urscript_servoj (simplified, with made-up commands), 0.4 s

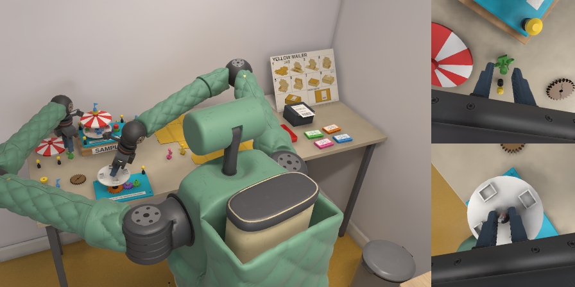R joints 104 23 -104 123 -105 59 52, 605 135 105, 25 34 -91, 80 -59 0, 20. L joints 86 38 -87 84 86 -90 -36, 905 220 61, 0 0 -100, -99 -16 0, 30. Torso joints 537. Camera -625 568 1155, 65 -49 -58, -56 -83 6
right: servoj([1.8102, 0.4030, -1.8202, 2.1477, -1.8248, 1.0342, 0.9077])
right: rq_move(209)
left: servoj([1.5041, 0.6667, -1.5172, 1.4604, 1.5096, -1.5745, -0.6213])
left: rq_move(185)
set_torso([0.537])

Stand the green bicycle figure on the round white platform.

right: servoj([1.7636, 0.3910, -1.8676, 2.1423, -1.9103, 1.0070, 0.9404])
right: rq_move(253)
left: servoj([1.4989, 0.6659, -1.5188, 1.4607, 1.5071, -1.5693, -0.6202])
left: rq_move(254)
